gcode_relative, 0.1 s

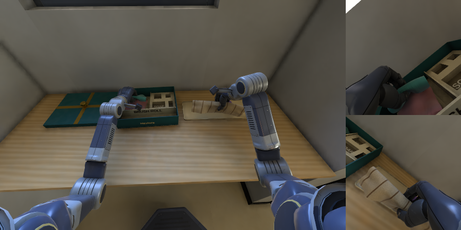R 558 -254 967, 0 0 -100, 100 0 0, 10, tips 16 36 123, 21 60 125, 4 61 124, -12 57 122, -28 60 110. L 707 188 917, 55 -7 -83, -83 11 -55, 0, tips 15 -41 123, 21 -57 125, 4 -55 125, -13 -53 122, -28 -53 109. Base. Camera 113 -5 1414, 67 -4 -74, -5 -100 0

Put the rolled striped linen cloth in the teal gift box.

T1 G91 G1 X0.0 Y0.0 Z0.0 A0.0 B0.0 C0.0 S0.0
T2 G91 G1 X-3.8 Y0.1 Z-1.8 A0.5 B1.0 C0.0 S0.0
